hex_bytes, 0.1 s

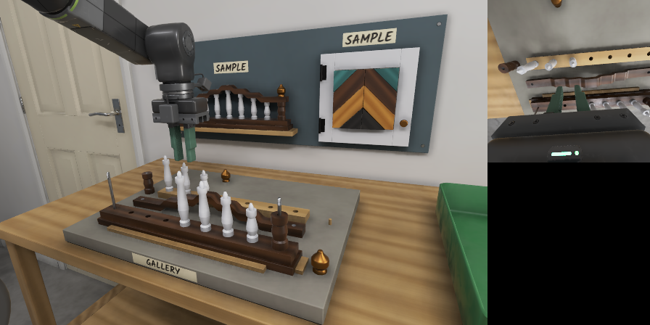R -136 168 618, 0 100 0, 90 0 -44, 22. Camera 327, -1 30 96, 100 5 0

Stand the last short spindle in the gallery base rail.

8AD762856800800800CBD
